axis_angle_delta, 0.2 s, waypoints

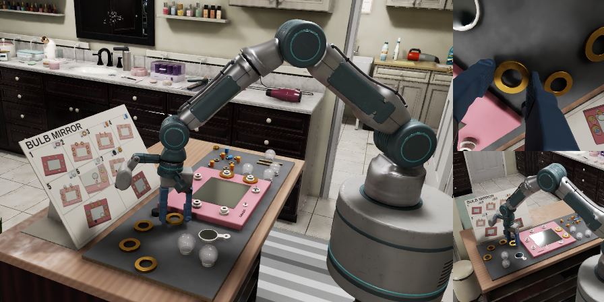R 429 515 42, 5 8 -100, 51 85 9, 50. Base. Camera -321 1061 609, 65 -67 -37, -70 -71 6

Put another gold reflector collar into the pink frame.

position: 0.3 -2.9 3.4; rotation: 0.12 -0.79 -0.60 0.3; gripper: 4.4
base: 0.0 0.0 0.0
